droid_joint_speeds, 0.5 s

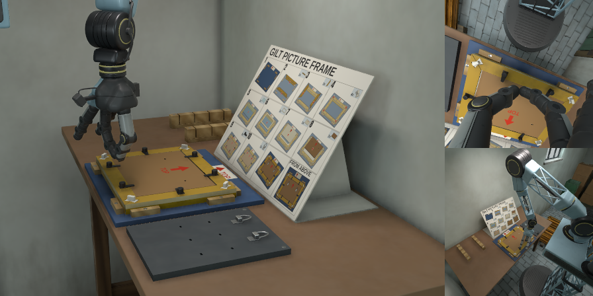R joints -12 59 -17 143 -37 -25 -68, 390 -31 101, 0 1 -100, -27 96 1, 0, tips 0 -11 175, 30 126 155, 0 10 176, -30 127 155. Torso joints 820. Base. Camera 26 -1308 538, 42 85 -31, 90 -45 0

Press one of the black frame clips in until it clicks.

[0.06, 0.05, -0.12, -0.02, -0.17, -0.08, -0.19, 1.00, 0.000, 0.000, 0.000, 0.000, 0.000, 0.000, 0.000, 0.000, 0.000, 0.000, 0.000, 0.000, 0.000, 0.000, 0.000, 0.000]
